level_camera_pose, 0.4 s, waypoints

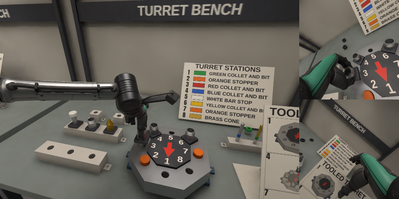R 396 135 283, -1 91 42, -1 -42 91, 96, tips 15 -12 123, 21 106 124, 4 106 125, -13 107 122, -28 104 102. L -25 321 392, 4 100 -1, 1 -1 -100, 25, tips 15 -26 124, 24 -67 125, 6 -66 125, -10 -43 56, -22 -42 51. Base. Head -1 15. Camera 441, 0 45 90, 100 0 0
R599534321499591542499458591096t500500500i500500500m500500500r500500500l500500500 L494580348504600499501499400025t500500500i500500500m500500500r500500500l500500500 B500500500 E500500

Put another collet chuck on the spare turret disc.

L494583348504600499501499400011t501477493i498512497m500512495
